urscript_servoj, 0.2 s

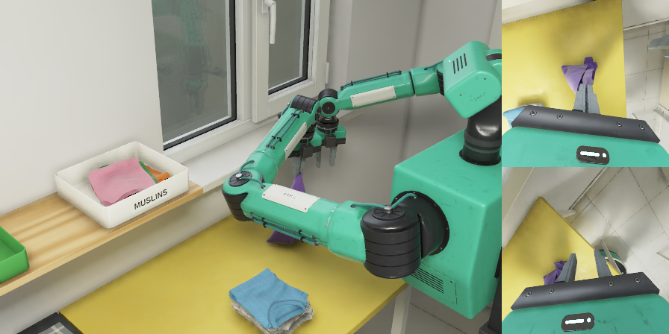R joints 100 37 -115 82 101 -73 -109, 682 -258 942, 0 0 -100, -50 -87 0, 34. L joints 79 5 -74 78 70 -99 52, 629 -77 1000, 10 -2 -100, -31 -95 -1, 2. Torso joints 650. Base. Camera -458 1077 1907, 65 -58 -49, -67 -75 0
servoj([1.7491, 0.6429, -2.0097, 1.4236, 1.7682, -1.2667, -1.9011]) # right
rq_move(175) # right
servoj([1.3737, 0.0814, -1.2910, 1.3656, 1.2299, -1.7313, 0.8996]) # left
rq_move(250) # left
set_torso([0.650])
set_base([0.000, 0.000, 0.0000])

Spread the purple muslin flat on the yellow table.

servoj([1.3296, 0.1159, -1.3097, 1.4500, 1.1925, -1.7062, 0.9444]) # left
rq_move(246) # left
